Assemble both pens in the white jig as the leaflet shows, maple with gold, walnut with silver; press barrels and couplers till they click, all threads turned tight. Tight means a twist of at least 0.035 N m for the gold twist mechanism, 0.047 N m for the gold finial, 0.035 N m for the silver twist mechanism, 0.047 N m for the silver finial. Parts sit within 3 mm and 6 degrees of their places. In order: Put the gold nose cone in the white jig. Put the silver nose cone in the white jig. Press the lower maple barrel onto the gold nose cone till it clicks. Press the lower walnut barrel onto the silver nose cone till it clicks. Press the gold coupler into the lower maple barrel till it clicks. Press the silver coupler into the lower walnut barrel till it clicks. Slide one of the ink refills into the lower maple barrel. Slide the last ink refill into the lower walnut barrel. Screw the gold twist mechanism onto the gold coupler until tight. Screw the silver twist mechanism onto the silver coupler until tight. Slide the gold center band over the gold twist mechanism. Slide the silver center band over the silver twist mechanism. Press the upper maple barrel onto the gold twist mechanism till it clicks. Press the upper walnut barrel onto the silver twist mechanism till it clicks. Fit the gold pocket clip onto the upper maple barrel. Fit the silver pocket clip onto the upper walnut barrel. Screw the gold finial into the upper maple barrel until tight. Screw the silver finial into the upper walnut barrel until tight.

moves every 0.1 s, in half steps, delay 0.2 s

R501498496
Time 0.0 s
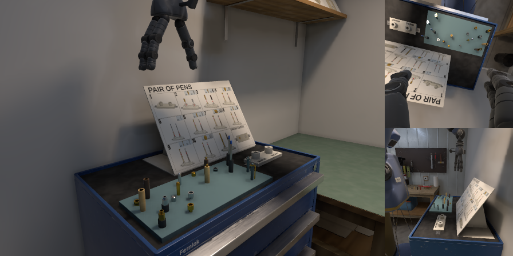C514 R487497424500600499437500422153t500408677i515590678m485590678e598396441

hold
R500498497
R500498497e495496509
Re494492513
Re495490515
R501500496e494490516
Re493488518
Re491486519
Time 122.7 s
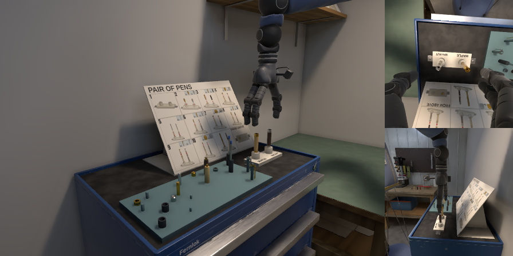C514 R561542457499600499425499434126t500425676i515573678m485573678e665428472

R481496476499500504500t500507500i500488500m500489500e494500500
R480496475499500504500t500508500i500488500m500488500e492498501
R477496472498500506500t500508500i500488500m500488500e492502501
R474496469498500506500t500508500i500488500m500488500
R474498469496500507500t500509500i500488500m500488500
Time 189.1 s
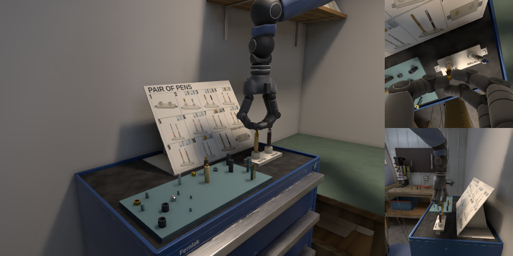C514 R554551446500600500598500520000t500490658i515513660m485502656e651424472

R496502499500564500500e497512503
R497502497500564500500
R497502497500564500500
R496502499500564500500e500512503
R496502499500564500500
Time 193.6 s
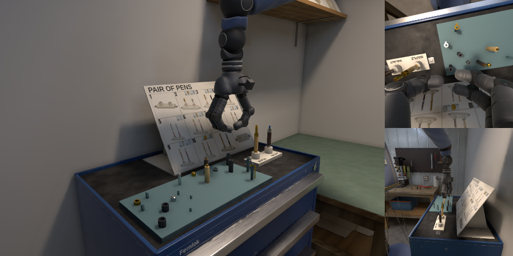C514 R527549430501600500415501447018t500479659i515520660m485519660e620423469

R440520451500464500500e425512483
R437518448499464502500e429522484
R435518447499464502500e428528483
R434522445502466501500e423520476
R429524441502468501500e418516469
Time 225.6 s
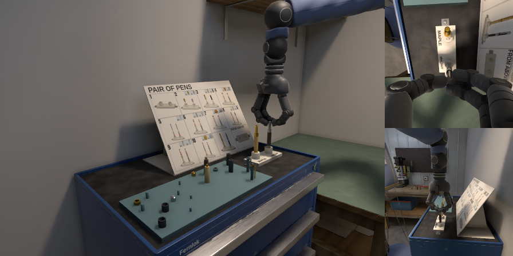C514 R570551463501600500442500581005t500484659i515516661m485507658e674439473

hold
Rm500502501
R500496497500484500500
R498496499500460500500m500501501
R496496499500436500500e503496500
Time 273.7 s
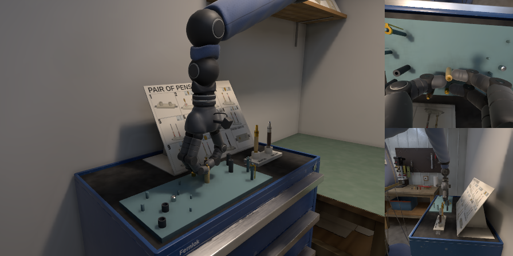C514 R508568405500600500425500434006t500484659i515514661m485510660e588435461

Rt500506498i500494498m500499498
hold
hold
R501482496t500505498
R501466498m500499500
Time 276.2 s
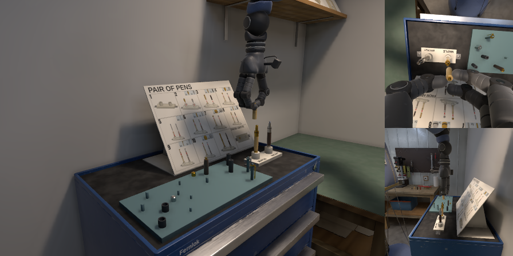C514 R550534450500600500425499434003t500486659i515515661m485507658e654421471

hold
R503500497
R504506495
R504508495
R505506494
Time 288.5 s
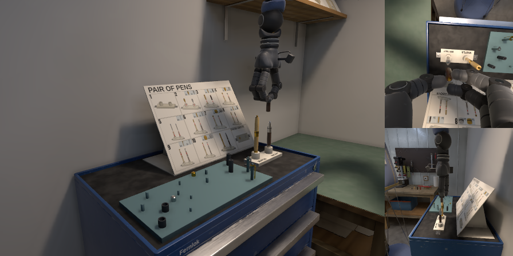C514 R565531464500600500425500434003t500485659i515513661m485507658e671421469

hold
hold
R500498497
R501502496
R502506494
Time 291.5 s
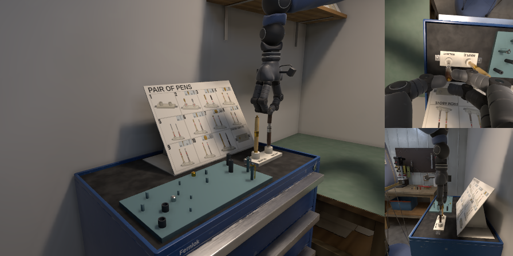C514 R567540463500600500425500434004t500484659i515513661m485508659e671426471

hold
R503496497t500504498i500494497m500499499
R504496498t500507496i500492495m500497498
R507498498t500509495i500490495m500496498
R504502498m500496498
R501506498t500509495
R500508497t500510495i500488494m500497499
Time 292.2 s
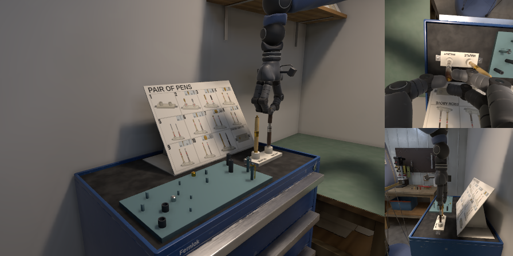C514 R568540463500600500425500434002t500485659i515513661m485505657e672427471

R500510497t500511494i500487493m500497499
R500512497t500512493i500485492m500497498
R500512497t500513492i500484491m500497498
R501510496i500483491
R501512496
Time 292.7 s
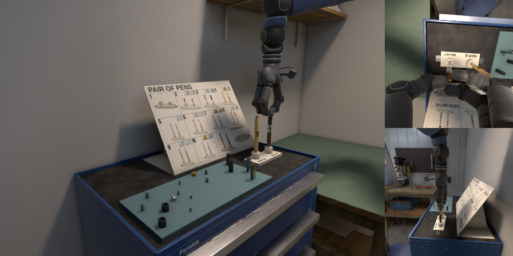C514 R568542463500600500425500434000t500486659i515514661m485501656e671428471

R500514497
R500516497
hold
R503508497
hold
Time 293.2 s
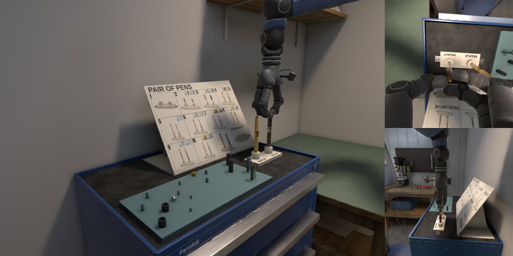C514 R567544463500600500425500434000t500486658i515515661m485500655e671428471

hold
R500502494t500508496i500488495
R497498495t500502499i500497499m500499500
R497498495t500499500i500501500m500501500
R500496494
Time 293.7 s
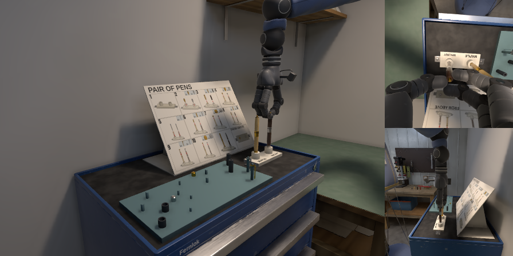C514 R567544463500600500425500434000t500486658i515515661m485500655e671428471

R501484496t500498500i500502500m500502500
R501468496t500497500i500503500m500503500
R500452494t500491500i500509500m500516502e508482494
R498442493t500491500i500508499m500517503e507476492
R495444485m500517504e502480494
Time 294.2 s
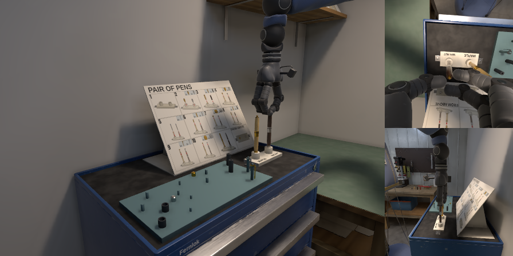C514 R567538463500600500425500434007t500482659i515518661m485505656e672426470

R491452479i500502499m500511503e500480494
R493472481e497490497
R495490485
R499500489
hold
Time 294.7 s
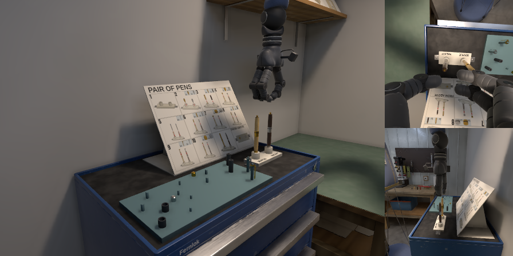C514 R566529459500600500425500434026t500475658i515524660m485523660e671421469

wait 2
Ri500500501m500501501
Rt500492508i500508508m500508508
Rt500472519i500528518m500529518
Rt500451520i500551519m500552519
Rt500448511i500557510m500558510
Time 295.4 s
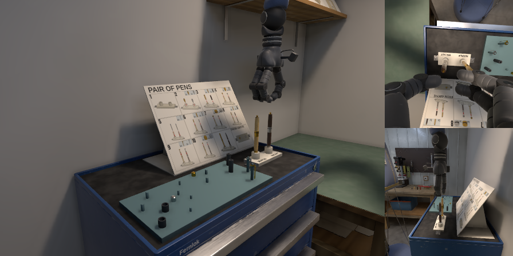C514 R566529458500600500425500434029t500474660i515525662m485525662e671421469

Rt500459501
Rt500478497
Rt500490497i500507498m500506498
hold
R498496496t500503499i500497499m500497499
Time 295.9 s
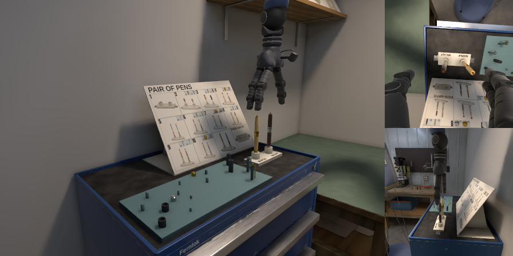C514 R566529458500600500425500434153t500410678i515589679m485589679e671421469

R498494493t500512500i500488500m500488500
R496492489t500513500i500488500m500488500
R493494483t500511500i500489500m500488500
R491498479500502500500t500507500i500489500m500489500
R491502477t500506500i500489500m500488500
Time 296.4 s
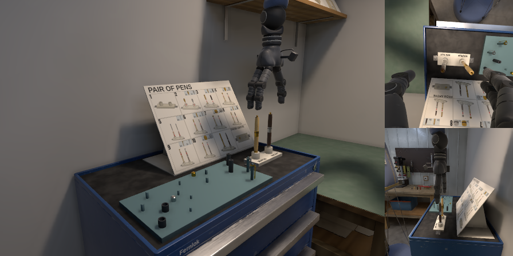C514 R565528457500600500425500434135t500421677i515578678m485578678e670420469

R491504474500502500500t500505500i500489500m500488500
R489506472500504500500t500506500i500489500m500488500
R488508471t500507500i500489500m500488500
R486512467500504500500t500508500i500489500m500488500e482498503
R485514463500506503500t500509500i500489500m500488500
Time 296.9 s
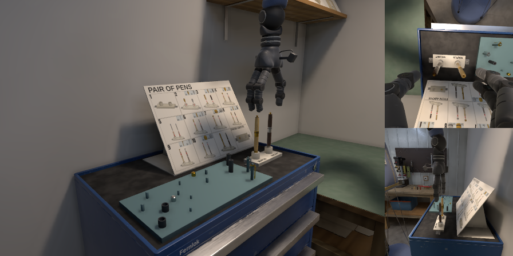C514 R562530452500600500424500435112t500429677i515564678m485563678e666420469

R484514460500506503500t500509500i500488500m500488500
R484514460500506500500t500509500i500488500m500488500
R483516459500506500500t500509500i500488500m500488500
R481518457500506500500t500509500i500488500m500488500
R481518457499506502500t500509500i500488500m500488500e467502501
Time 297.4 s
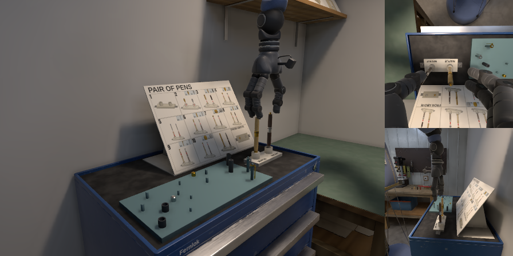C514 R558535441500600501420500440080t500443677i515546678m485544678e656420470

R483518456499508502500t500511500i500488500m500488500
R483518456499508502500t500512500i500487500m500488500
R483518456500508500500t500512500i500487500m500488500
R481518457500508500500t500513500i500489500m500494500
R481518457499506502500t500513500i500494500m500495500
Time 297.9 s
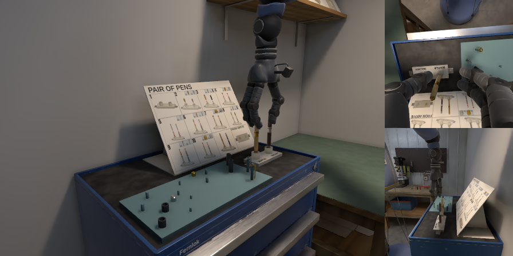C514 R553541430500600500416500446047t500458677i515528678m485526678e645420471

R483518459499506502500t500513500i500496500m500497500
R484518457500506500500t500503499i500498499m500498499e463504500
R484516460500506500500t500506498i500494498m500494498
R483516462500506500500t500504500i500499500m500499500
R486516464t500506499i500497499m500497499
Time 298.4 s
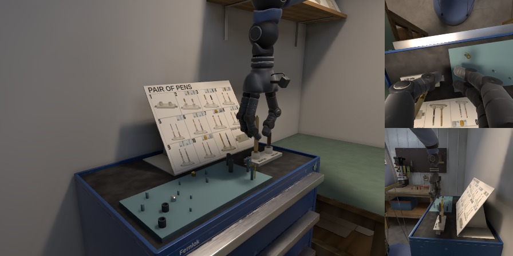C514 R548547419500600500413500451023t500473677i515519678m485519678e632421470

R488516468499502502500t500512496i500493497m500493497
R489514472499504502500t500502500i500502500m500502500
R491514474t500502500i500499500m500499500
R490512475t500496502i500506502m500505502
R491510479t500498501e481506497
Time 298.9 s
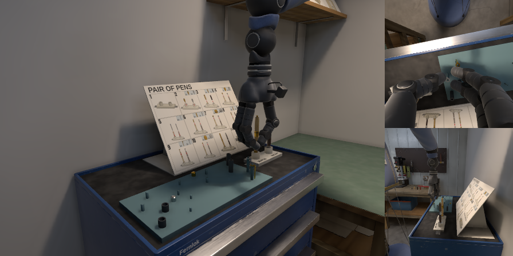C514 R544552411500600500411500455010t500483675i515514676m485515676e623423470

R493510483t500498501m500503501e486504498
R496510486
R498508490
R498506493
R500502494
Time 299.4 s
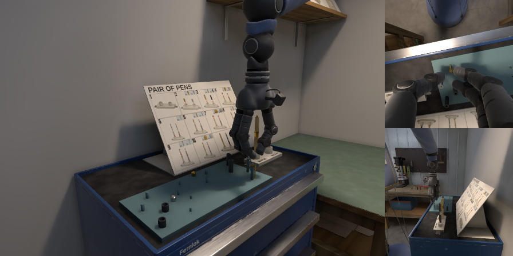C514 R542556407500600500411500455017t500480676i515519678m485519678e618424469

hold
hold
hold
R500508497
R501518498
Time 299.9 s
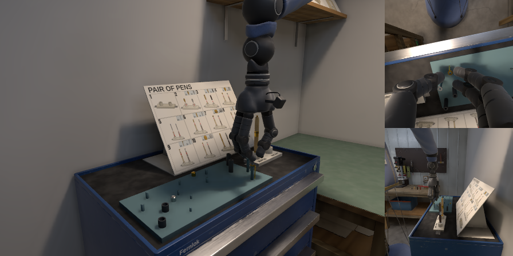C514 R542556406500600500411500455017t500480676i515519678m485519678e617425469

R501522498
R501522498
R500520497
R500514497
R501506496
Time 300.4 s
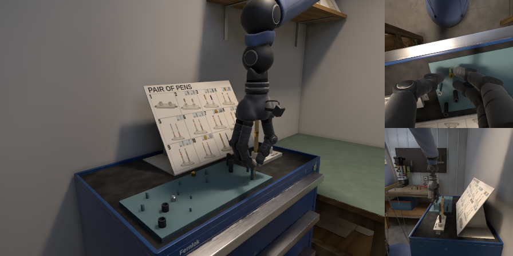C514 R542563407500600499411500455017t500480676i515519678m485519678e616429470

hold
hold
Rt500503500i500497500m500497500
Rt500504500i500496500m500496500
Rt500504500
Rt500504500i500496500m500496500
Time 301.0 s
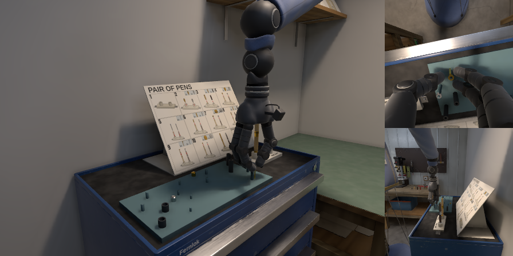C514 R542564407500600500411500455015t500481676i515518678m485518678e615430470

Rt500504500i500496500m500496500
Rt500504500i500496500m500496500
Rt500504500i500496500m500496500
Rt500504500i500496500m500496500
Rt500504500i500496500m500496500
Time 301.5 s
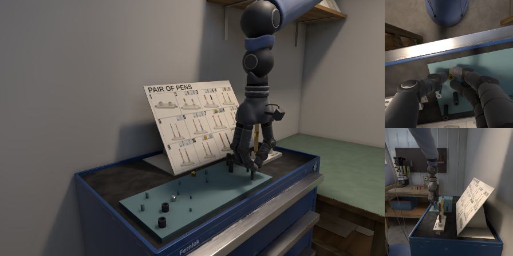C514 R542564407500600500411500455003t500487676i515512678m485512678e615430470

Rt500501500i500500499m500499500
Rt500502499i500499499m500499499
hold
Rt500504499i500497500m500498499
hold
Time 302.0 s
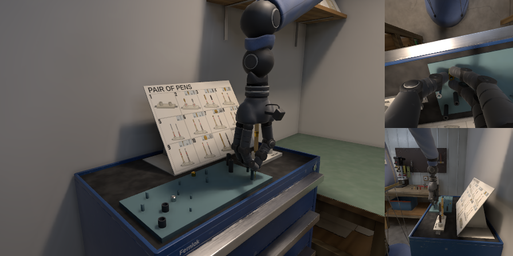C514 R542564407500600500411500455000t500489677i515510677m485510678e615430470

hold
hold
hold
R498482496
R498464496e512474495
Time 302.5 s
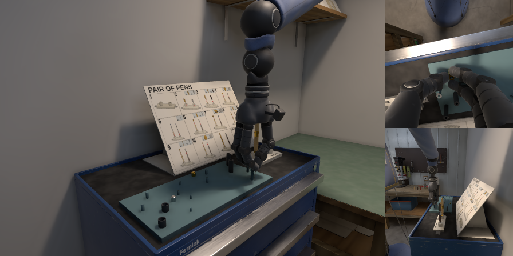C514 R542564407500600500411500455000t500489677i515509678m485509677e615430470

R500448497e517468493
R502438501e528464495
R505434525500492500500e548468499
R511436552501480498500e567476505
R514438570501472498500e577478506
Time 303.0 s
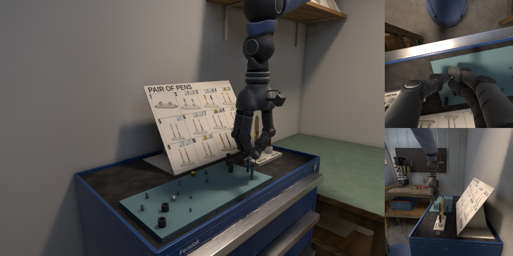C514 R542552408500600500411500454000t500490677i515509678m485509677e622421469

R513442577500468500500e577482503
R514446576501466498500e568482501
R511448573501466498500e559484498
R511450570501470498500e555488497
R512452569501474498500e549490498
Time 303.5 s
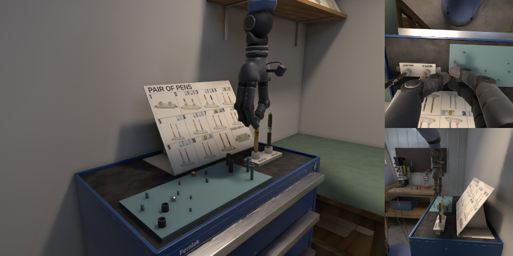C514 R546536428500600499428499430000t500490677i515509678m485509677e642415469

R512460560501480498500
R509470550503488500500
R506484536503494500500
R505492525
hold
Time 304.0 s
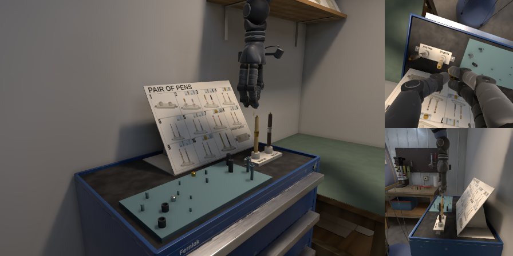C514 R548526446499600499443499418000t500490677i515509678m485509677e652413468

R500498500
hold
hold
hold
R505498497
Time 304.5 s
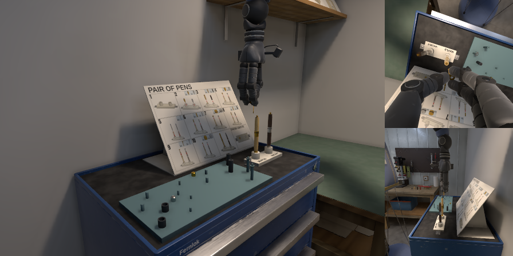C514 R549526449500600500443500418000t500490677i515509678m485509677e652414468

R508498497
R510498498
R510498498
R511498496
R511498496
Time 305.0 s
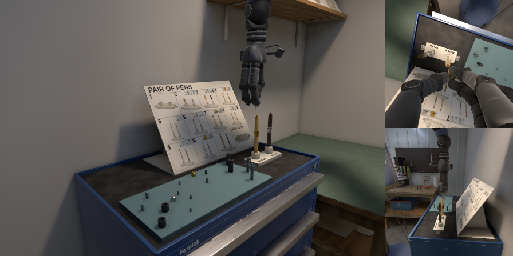C514 R551526449500600500443500418000t500490677i515509678m485509677e655414469

R510498498
R510500498
R510502498
R510502498
R507504498e506502500
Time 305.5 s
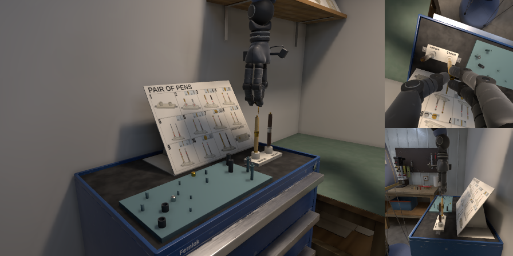C514 R554527449500600500443500418000t500490677i515509678m485509677e657415469

R505506497
R501506496
R501506496
R500506497
R500508497
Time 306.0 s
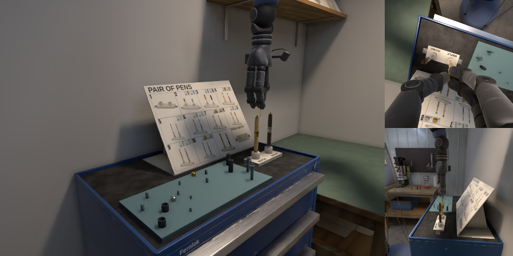C514 R555529449500600500443500418000t500490677i515509678m485509677e658416469

R501508496
R501506496
R500506497
R500506497
R498506496
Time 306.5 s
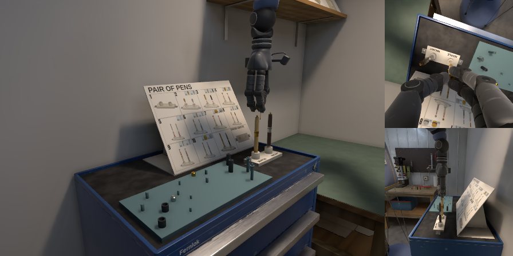C514 R555532449500600500443500418000t500490677i515509678m485509677e657417470

R498506496
R500508497
R500508497
R498506496
R498506496t500502499i500497499m500498500
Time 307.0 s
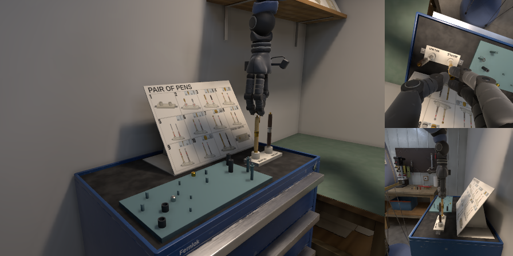C514 R554535449500600500443500418000t500490677i515509678m485509677e657419470

R501504496
R501502496
hold
R500500497
R500500497
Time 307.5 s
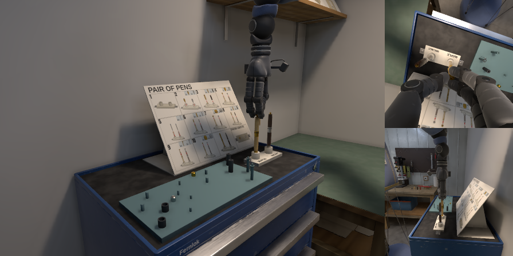C514 R554536449500600500443500418000t500490677i515509678m485508678e656420470

R500500497
hold
R501500496
R501500496
R500502497
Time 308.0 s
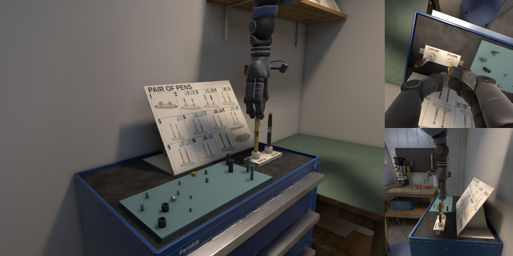C514 R554537449500600500443500418000t500490677i515509678m485508678e656420471

R500502497
hold
R501500496
hold
R500500497
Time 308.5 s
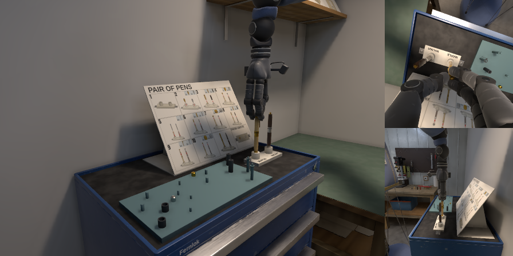C514 R554538449500600500443500418000t500490677i515509678m485508678e656421471

hold
R501496496
R501496496
hold
hold
hold
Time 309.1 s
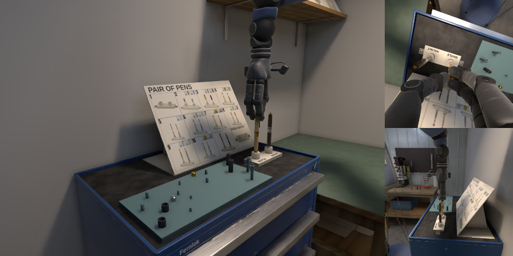C514 R554538449500600500443500418000t500490677i515509678m485508678e656421471

hold
Rt500501499i500498499
Rt500501500i500499500m500499500
Rt500499500i500501500m500501500
Rt500498500i500503500m500503500
Rt500496500i500504500m500504500
Rt500495500i500505500m500505500
Rt500494500i500508500m500509500
